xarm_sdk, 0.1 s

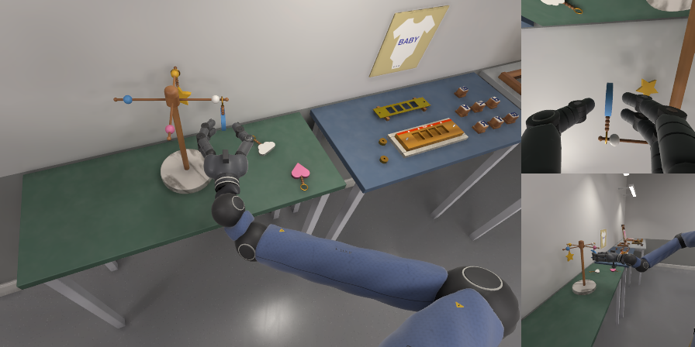R 834 -77 230, 95 31 -3, -31 95 0, 44, tips 0 -34 177, 15 33 178, -15 33 178. Base. Camera 247 -264 862, 59 7 -80, 21 -98 6
arm.set_servo_cartesian([834.1, -76.9, 230.0, -171.8, 88.2, -153.7])
arm.set_gripper_position(248)
arm.move_thumb(0.0, -34.1, 176.7)
arm.move_index(15.2, 32.6, 178.3)
arm.move_middle(-15.2, 33.1, 178.2)
base.move(0.0, 0.0, 0.0)

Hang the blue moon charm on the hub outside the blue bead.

arm.set_servo_cartesian([840.0, -75.2, 229.6, -172.7, 88.1, -154.6])
arm.set_gripper_position(199)
arm.move_thumb(0.0, -29.1, 176.7)
arm.move_index(15.2, 27.7, 178.3)
arm.move_middle(-15.2, 28.1, 178.2)
base.move(0.0, -0.1, 0.0)
